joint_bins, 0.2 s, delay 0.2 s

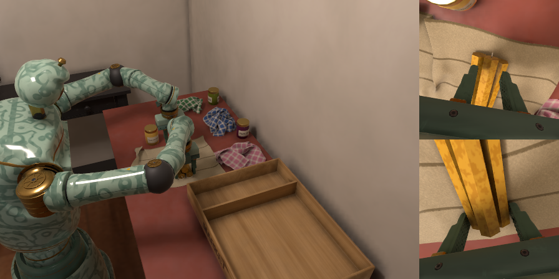R joints 111 19 -100 87 -115 99 -54, 561 -70 16, 1 -1 -100, 100 0 1, 60. L joints 111 23 -91 88 131 -110 10, 559 86 65, 0 -1 -100, 100 -1 0, 34. Torso joints 197. Base. Camera 308 -1020 906, 28 75 -60, 93 -35 -1

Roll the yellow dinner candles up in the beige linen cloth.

128 128 128 128 128 128 128 139 128 128 128 128 128 128 128 80 128 128 128 128
